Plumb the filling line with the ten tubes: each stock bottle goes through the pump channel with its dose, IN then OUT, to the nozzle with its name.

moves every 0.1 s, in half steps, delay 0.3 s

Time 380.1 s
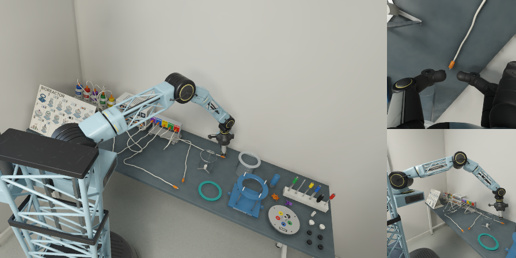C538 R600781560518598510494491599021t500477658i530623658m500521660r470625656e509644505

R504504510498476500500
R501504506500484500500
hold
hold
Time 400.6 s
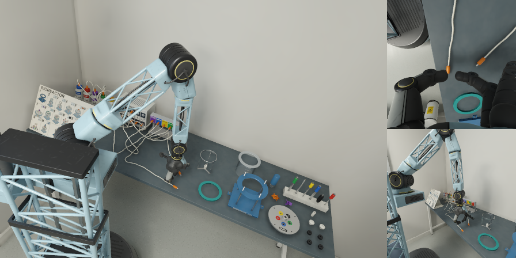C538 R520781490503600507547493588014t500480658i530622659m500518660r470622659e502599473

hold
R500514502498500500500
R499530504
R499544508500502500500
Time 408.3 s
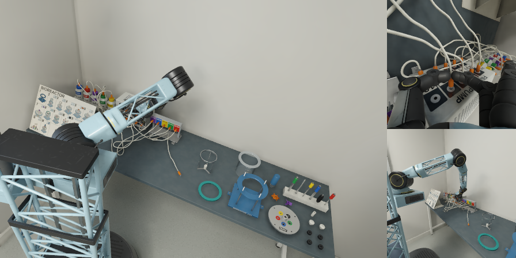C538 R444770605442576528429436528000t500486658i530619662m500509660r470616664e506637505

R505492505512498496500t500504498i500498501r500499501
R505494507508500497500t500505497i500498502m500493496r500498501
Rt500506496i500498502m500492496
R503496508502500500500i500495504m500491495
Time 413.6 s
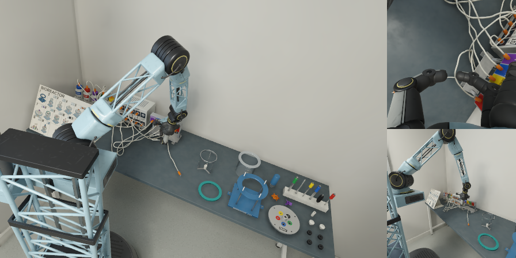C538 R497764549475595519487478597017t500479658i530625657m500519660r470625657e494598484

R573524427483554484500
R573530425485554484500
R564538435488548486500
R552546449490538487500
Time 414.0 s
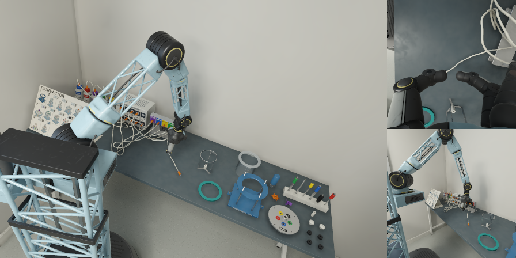C538 R514768533489599512525491596017t500479658i530625657m500519660r470625657e489595487

R537550464494526489500
R521548478497516492500
R510534488497508496500
R504516497
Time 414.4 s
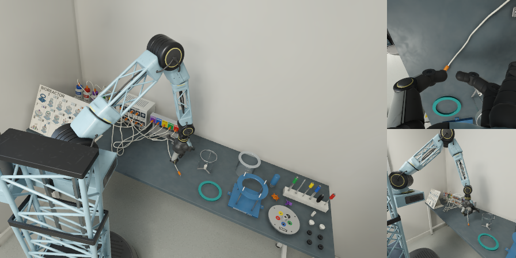C538 R527776520500600507554494584017t500479658i530625657m500519660r470625657e489599492

hold
hold
hold
R500516500500498498500
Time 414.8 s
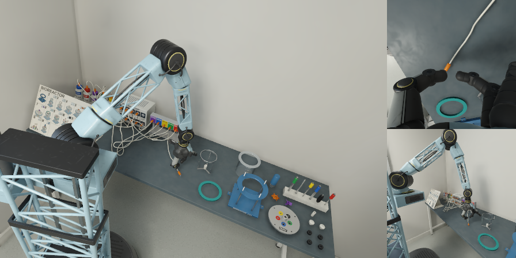C538 R529782517503600505559494581017t500479658i530625657m500519660r470625657e492605495

R498534502
R498548502500496498500
R501552504
R500548502
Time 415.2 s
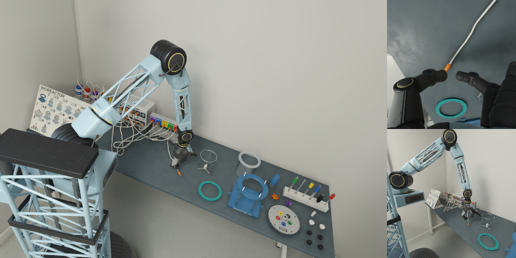C538 R529784517504600505558494581017t500479658i530625657m500519660r470625657e492605495

R500540500502498500500
R498532500
R500524500t500502500m500498500
R500516500t500505500m500495500
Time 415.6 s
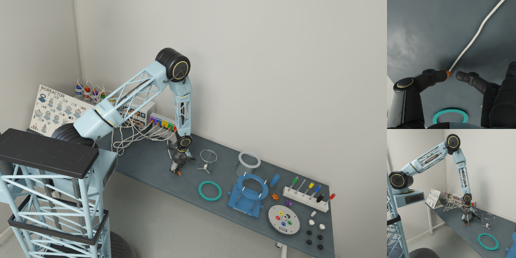C538 R529793518504600505557493582017t500479658i530625657m500519660r470625657e497614498

R500508500
R500504500t500504500m500495500
Rt500503500m500495500
R500504502m500495500
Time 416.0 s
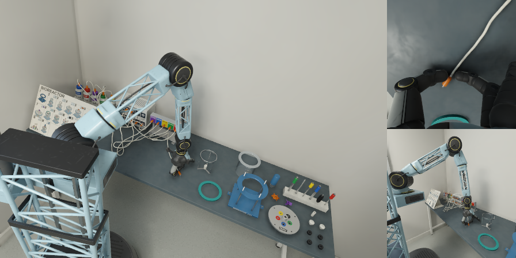C538 R529799518504600506556493583012t500481657i530625657m500517660r470625657e501619498

R500504500t500503501m500495500
Rt500498501m500499500
R500504500t500501499i500498502m500495497r500497502
Rt500503499i500494505m500493496r500493506
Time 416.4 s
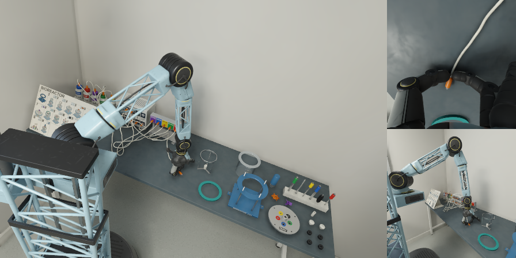C538 R529799518504600506556493583004t500485657i530625657m500512660r470625657e501619498

Ri500493506m500493496r500493506
Rt500502500i500494505m500496498r500492506
Ri500494504r500492506
Ri500496503r500495504
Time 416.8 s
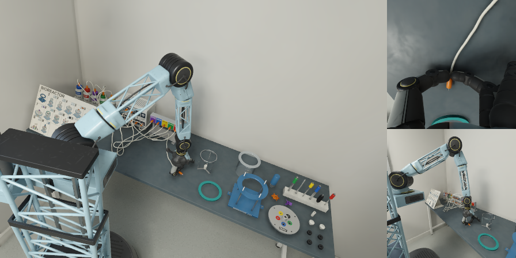C538 R529800518504600506556493583001t500485656i530623659m500509659r470622659e501619498

R500490500i500498501r500499500
R500474500i500501499r500502498
R500454500i500502499r500504497
R500444500i500502498m500496498
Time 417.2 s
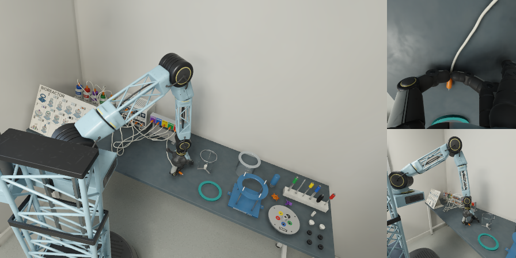C538 R529800518504600506556493583000t500486656i530615665m500509659r470613666e501619498

R498462500i500501499
Ri500501499r500501499
hold
hold
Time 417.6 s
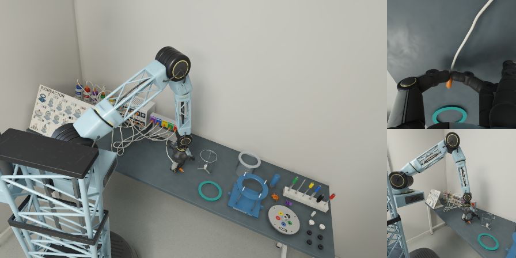C538 R529791518504600506556492583000t500486657i530617664m500509659r470616664e497612496

R490480500500494500500
R478460502500490500500
R468440505500486500500e456446493
R458430505500480502500e447438488
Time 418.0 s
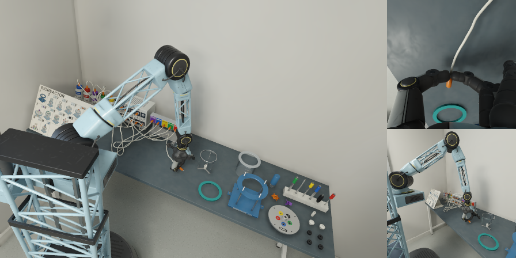C538 R529789518504600506555493583000t500486657i530618662m500509659r470617663e496611496

R441428510500472502500e446434480
R423436511503464504500e449440476
R403460516503456504500e461456482
R394484521503450504500
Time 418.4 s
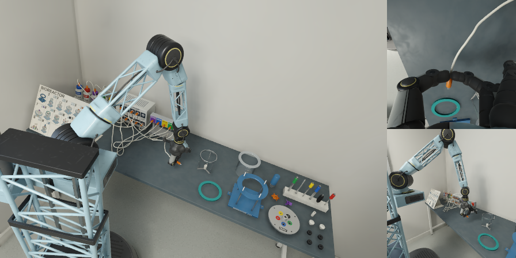C538 R522778519503600507547492588000t500486657i530618662m500509659r470617663e488600494

R395496537505448503500
R401498555505446503500
R408498568505446503500
R411498573507448503500
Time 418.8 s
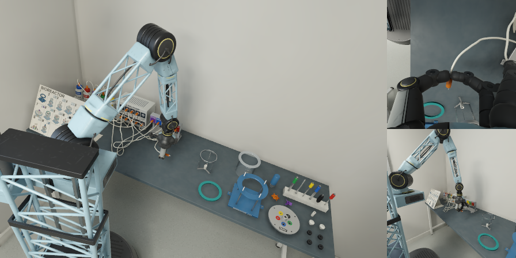C538 R503769522499600509517491598000t500486657i530618662m500509659r470617663e480590490

R411498573509448503500
R412498571509448503500
R411498573511448502500
R415498575510448500500
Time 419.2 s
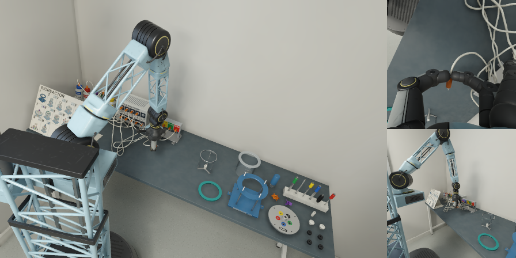C538 R480769538493599512473487595000t500486657i530618663m500509659r470617663e474590495

R426496583512448500500
R440492593512448500500
R462486601512448500500
R478480601512452500500
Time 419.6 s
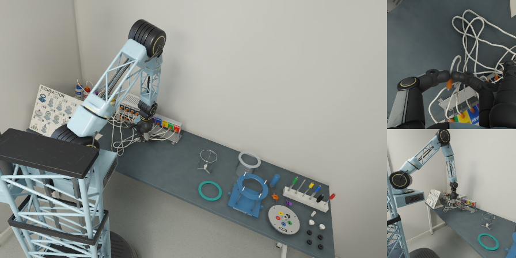C538 R461768554488598514439481577000t500486657i530618663m500509659r470617663e470592501

R490484564508472501500t500502500m500496499e515516506
R500494522t500503499i500499501m500496498e508506501
R502498500502500502500m500495498r500499501e506500497
R502500498t500504498i500498501m500494497
